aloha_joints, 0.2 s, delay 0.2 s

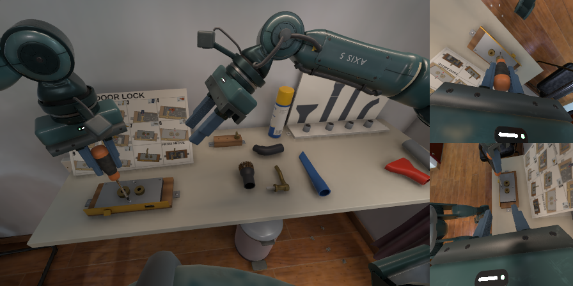R joints 95 50 -78 115 -62 63 -26, 399 -53 224, 0 69 -72, 100 0 0, 43. L joints 103 38 -87 111 103 -97 -84, 401 126 168, 0 0 -100, -38 93 0, 25. Torso joints 251. Base. Head -14 41. Camera 111 -21 440, 73 -19 -66, -25 -97 0
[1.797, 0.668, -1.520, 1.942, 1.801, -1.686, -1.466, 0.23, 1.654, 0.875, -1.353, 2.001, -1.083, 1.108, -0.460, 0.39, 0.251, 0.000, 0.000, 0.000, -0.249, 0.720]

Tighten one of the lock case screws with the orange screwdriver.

[1.850, 0.664, -1.585, 1.944, 1.833, -1.643, -0.529, 0.00, 1.652, 0.876, -1.354, 2.003, -1.085, 1.105, -0.461, 0.39, 0.252, 0.000, 0.000, 0.000, -0.249, 0.720]
